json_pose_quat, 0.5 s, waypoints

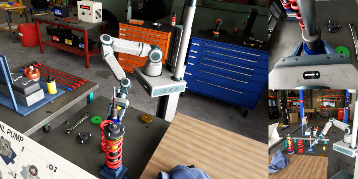R 485 342 101, 52 56 -65, 73 -68 0, 74. Base. Camera 773 1217 868, -36 -77 -52, -92 38 7
{"arm": {"position": [0.485, 0.342, 0.101], "rotation": [0.169, -0.832, -0.361, -0.385], "gripper": 0.074}, "base": [0.000, 0.000, 0.000]}

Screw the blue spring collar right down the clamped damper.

{"arm": {"position": [0.487, 0.344, 0.102], "rotation": [0.315, -0.612, -0.667, -0.285]}}
